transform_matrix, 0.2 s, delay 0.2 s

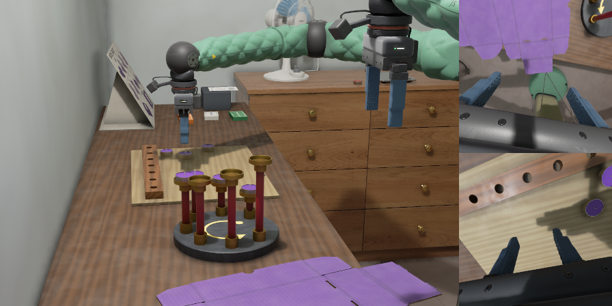R 832 -380 112, 0 0 -100, -3 -100 0, 56. L 517 292 324, 0 0 -100, 0 -100 0, 110. Base. Camera 843 1270 548, -8 -96 -28, -100 8 0
right matrix: 1.000 -0.029 -0.002 0.832 -0.029 -1.000 0.000 -0.380 -0.002 0.000 -1.000 0.112; gripper: 0.056
left matrix: 1.000 0.001 -0.002 0.517 0.001 -1.000 0.002 0.292 -0.002 -0.002 -1.000 0.324; gripper: 0.110
base: 0.000 0.000 0.000

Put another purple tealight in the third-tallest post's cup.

right matrix: 0.999 0.047 0.004 0.831 0.047 -0.999 0.002 -0.477 0.004 -0.002 -1.000 0.081
left matrix: 1.000 0.001 -0.002 0.517 0.001 -1.000 0.001 0.292 -0.002 -0.001 -1.000 0.325
